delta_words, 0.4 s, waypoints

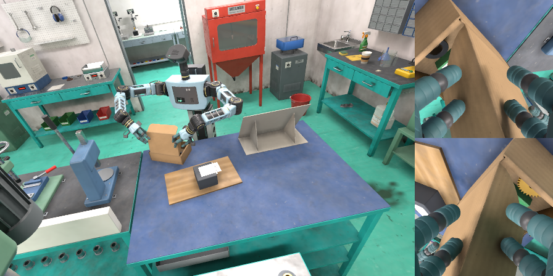R -494 776 1123, 63 72 -28, -16 47 86, 40, tips 18 -28 131, 19 27 131, -19 24 131, -19 -29 131. L -279 776 1048, -67 73 16, -66 -48 -58, 39, tips 18 28 131, 19 -28 131, -19 -26 131, -19 28 131. Base. Camera 936, -8 58 81, 99 13 0

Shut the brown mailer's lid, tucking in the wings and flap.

R right 10 down 29 away 30 tipnear 11 tipleft 4 close 1t500499500i500500500m500503500r500500500 L right 10 down 28 away 30 tipnear 11 tipleft 4 open 1t500500500m500500500r500500500 B500500500
